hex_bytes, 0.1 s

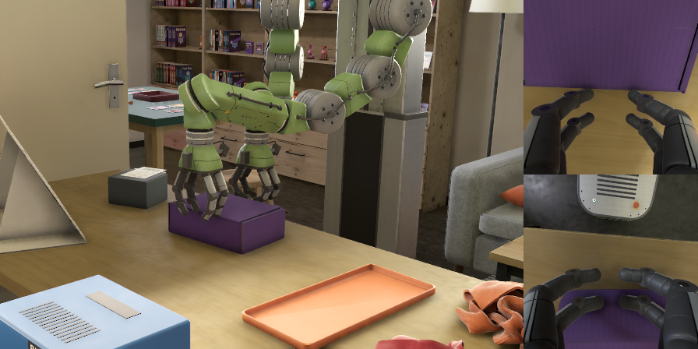R -7 475 1656, 0 100 -1, 79 0 -62, 20, tips 19 -18 131, 18 18 131, -18 17 129, -18 -17 129. L -124 438 1449, 1 100 0, 79 -1 -61, 44, tips 18 30 147, 18 -30 147, -18 -31 147, -18 30 147. Base. Camera 1283, 1 24 97, 100 -2 0

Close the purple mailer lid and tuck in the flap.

80180186F800800800D75800800800800800800800800800800800800800800800800800800A40800800800800800800800800800800800800800800800
